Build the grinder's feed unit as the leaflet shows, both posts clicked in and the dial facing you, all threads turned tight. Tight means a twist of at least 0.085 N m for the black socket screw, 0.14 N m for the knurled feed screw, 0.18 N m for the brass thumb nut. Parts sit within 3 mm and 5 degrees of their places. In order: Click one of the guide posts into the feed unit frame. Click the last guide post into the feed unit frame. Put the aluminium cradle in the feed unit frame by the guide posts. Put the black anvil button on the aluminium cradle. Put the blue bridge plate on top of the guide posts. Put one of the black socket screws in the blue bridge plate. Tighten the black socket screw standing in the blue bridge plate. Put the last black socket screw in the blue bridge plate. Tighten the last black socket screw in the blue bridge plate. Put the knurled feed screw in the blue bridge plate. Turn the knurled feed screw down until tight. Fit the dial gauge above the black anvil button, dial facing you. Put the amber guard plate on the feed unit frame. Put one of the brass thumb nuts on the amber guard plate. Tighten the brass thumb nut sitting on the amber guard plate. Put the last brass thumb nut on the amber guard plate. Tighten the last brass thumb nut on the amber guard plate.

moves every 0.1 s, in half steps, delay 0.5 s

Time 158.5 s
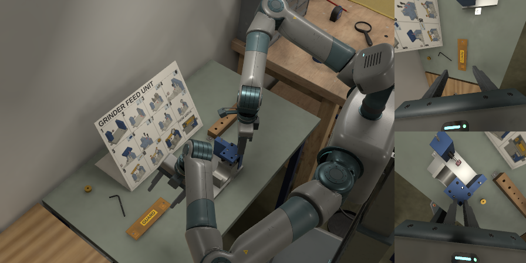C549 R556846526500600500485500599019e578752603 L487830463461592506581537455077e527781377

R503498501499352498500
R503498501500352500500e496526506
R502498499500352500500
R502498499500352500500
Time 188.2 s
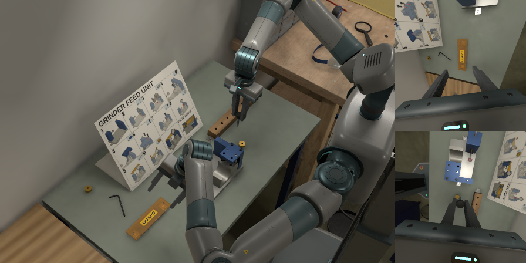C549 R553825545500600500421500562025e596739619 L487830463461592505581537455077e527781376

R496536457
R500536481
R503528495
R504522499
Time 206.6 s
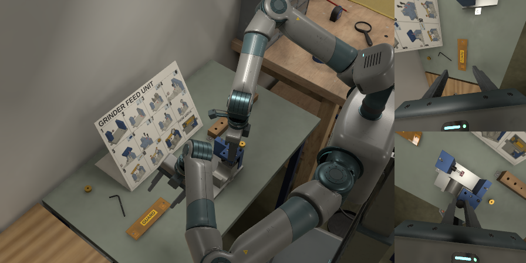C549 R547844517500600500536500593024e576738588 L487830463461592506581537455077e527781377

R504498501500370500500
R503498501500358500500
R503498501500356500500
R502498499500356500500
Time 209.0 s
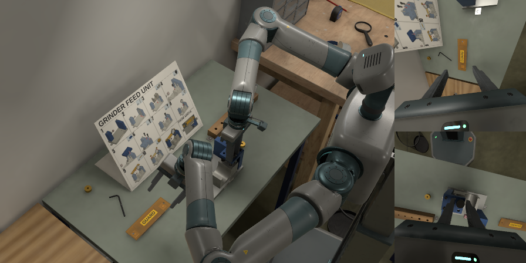C549 R548844517500600500453500412034e572760597 L487830463461592506581537455077e527781377

R503498501500440500500
hold
hold
hold
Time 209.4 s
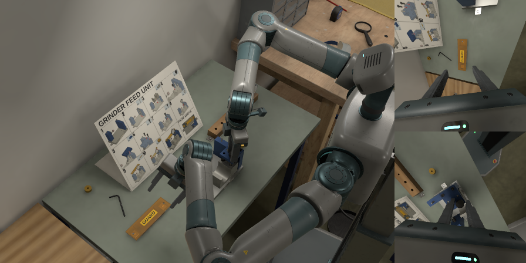C549 R548844517500600500537500407034e571765598 L487830463461592506581537455077e527781377

hold
R504498499500544500466
R504498499500588500500e500484494
R504498499500624500500
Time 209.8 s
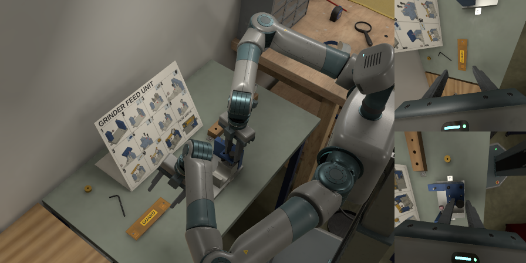C549 R548844517500600500567500426034e571766598 L487830463461592506581537455077e527781377

R504498499500638500500
R503498501501642502500
R503498501501640502500
R503498501500616500500e503480495
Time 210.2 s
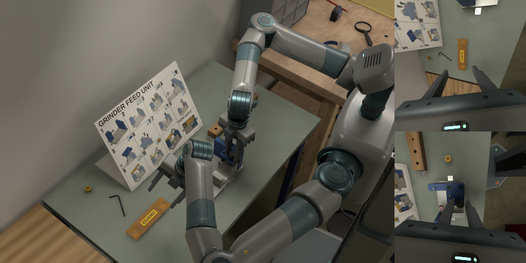C549 R548844517500600500565500424032e571766598 L487830463461592506581537455077e527781377

R503498501500588500500
R503498501500566500500
R503498501501554502500
R503498501501550502500
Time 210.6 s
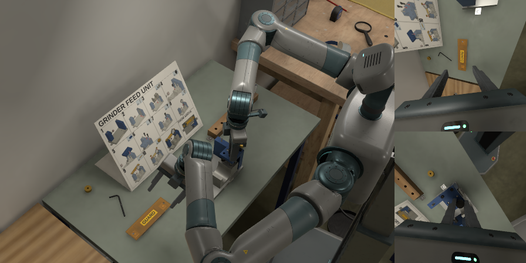C549 R548844517500600500492500400024e572762597 L487830463461592506581537455077e527781377

R503498501500554500500
R503498501500578500500
R503498501500606500500
R503498501501628502500e503472489
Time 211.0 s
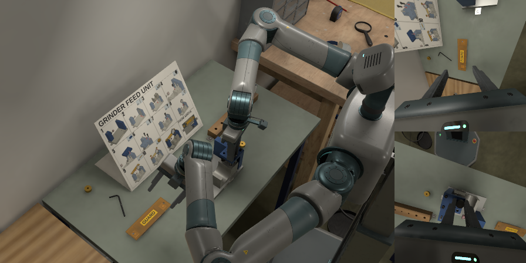C549 R548844517500600500446500416024e572760596 L487830463461592506581537455077e527781377

R503498501501638502500
R504498501501642502500
R504498501500640500500
R504498501500616500500e504472488
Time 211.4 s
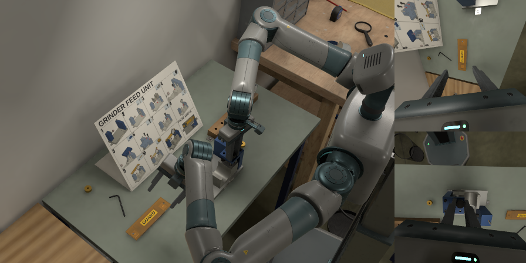C549 R548844517500600500421500439024e572758596 L487830463461592506581537455077e527781377

R505498503500588500500
R505498503500566500500
R505498503500554500500
R505498503502550499500
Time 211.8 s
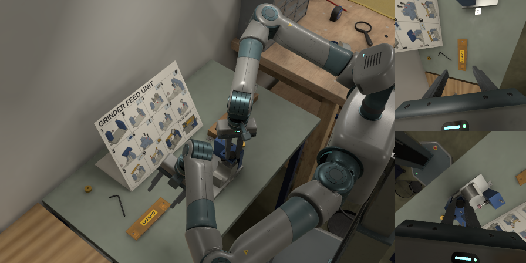C549 R548844517500600500400500507024e573753595 L487830463461592506581537455077e527781377

R504498501502552499500
R504498501500576500500
R504498501500606500500
R504498501500628500500
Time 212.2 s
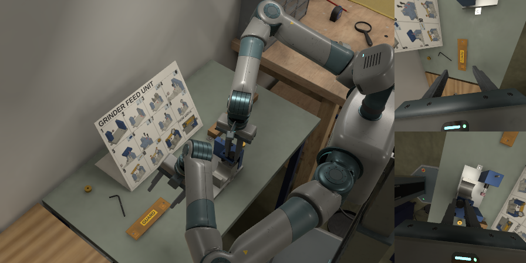C549 R548844517500600500414500551024e574750594 L487830463461592506581537455077e527781377

R504498501502640499500e505462477
R504498501500644500500
R504498501500644500500
R504498501500644500500
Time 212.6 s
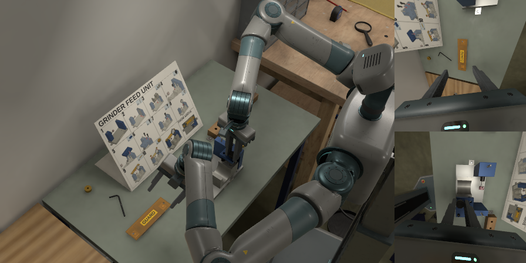C549 R547844517500600500438500578024e574747592 L487830463461592506581537455077e527781377

R504498501500644500500e511452465
R504498501500646500500
R504498501502632499500
R504498501502560499500
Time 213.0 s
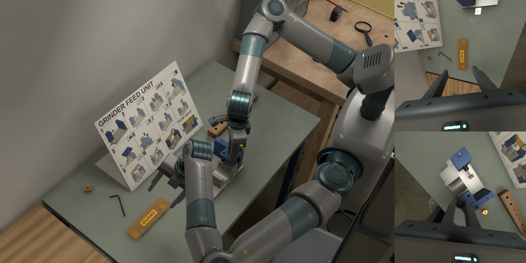C549 R547844517500600500498500600024e575743590 L487830463461592506581537455077e527781377

R504498501500474500511
R504498501500404500500
R504498501500370500500
R503498501502358499500
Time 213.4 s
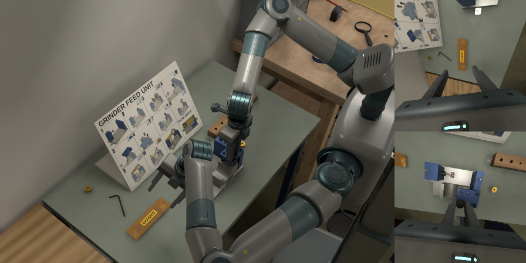C549 R548844517500600500568500573024e577735586 L487830463461592506581537455077e527781377

R503498501502356499500
R502498499500354500500e486546522
R503498501500354500500
R503498501500354500500
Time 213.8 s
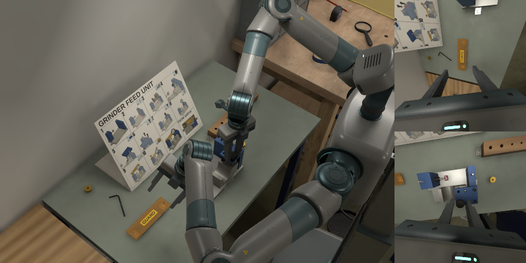C549 R548844517500600500570500572035e577736586 L487830463461592506581537455077e527781377

R504500501500356500500
R503498501500356500500
R503498501500356500500
R503498501500354500500e494536513
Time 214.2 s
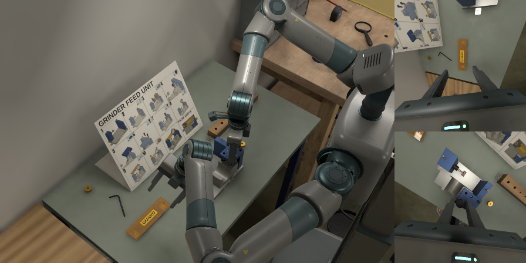C549 R548844517500600500509499600035e575742589 L487830463461592506581537455077e527781377

R503498501500354500500
R504498501500354500500
R504498501499356498500
R503498501500356500500
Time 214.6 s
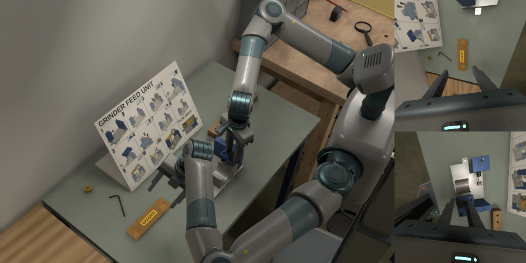C549 R548844517500600500429500571035e574750593 L487830463461592506581537455077e527781377

R503500501500356500500e493532504
R502500499500354500500
R504500499502354499500
R503498501502354499500
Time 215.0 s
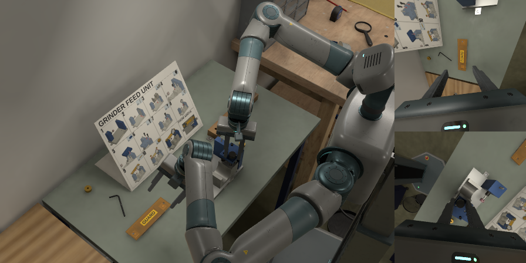C549 R548844517500600500400500500035e573755595 L487830463461592506581537455077e527781377

R503498501500354500500e497524503
R503498501500354500500
R503498501500354500500
R504498499500356500500
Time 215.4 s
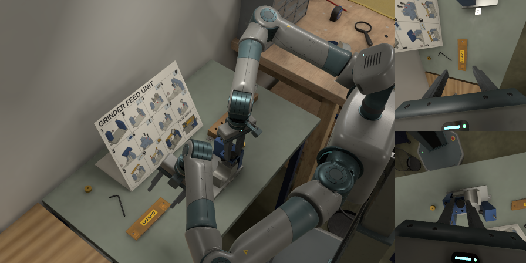C549 R548844517500600500429500430035e572760597 L487830463461592506581537455077e527781377

R503498501500362500500
R503500501500398500500
R503498501
hold
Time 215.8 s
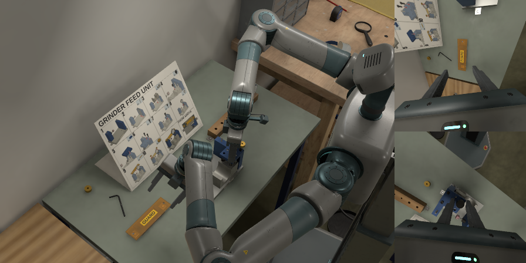C549 R548844517500600500490500401035e572763597 L487830463461592506581537455077e527781377

hold
hold
hold
R503498501500542500465e501486496
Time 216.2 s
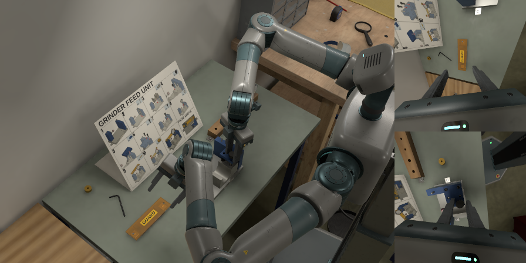C549 R548844517500600500563500422035e571767598 L487830463461592506581537455077e527781377

R503498501500586500500
R504498501500624500500
R504498501500640500500
R504498501500644500500
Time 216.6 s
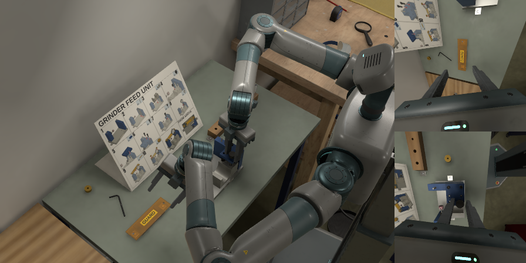C549 R548844517500600500567500426035e571767598 L487830463461592506581537455077e527781377

R504498501500644500500
R504498501500644500500e502476493
R504498501501646502500
R503498501501646502500
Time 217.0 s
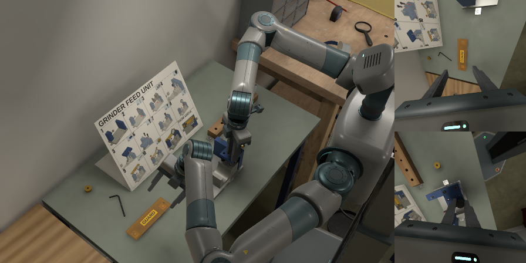C549 R548844517500600500530500405024e572765597 L487830463461592506581537455077e527781377

R503498501501642502500
R504498501500616500500
R504498501500588500500
R504498501500564500500e502482493
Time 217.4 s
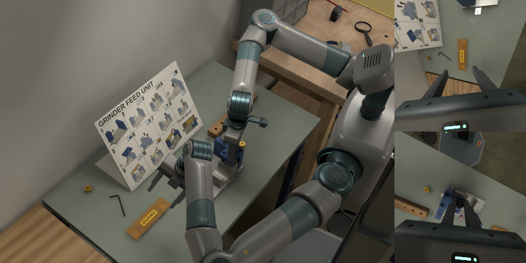C549 R548844517500600500446500416024e572760597 L487830463461592506581537455077e527781377

R504498501500554500500
R504498501501550502500
R504498501501554502500
R504498501500576500500
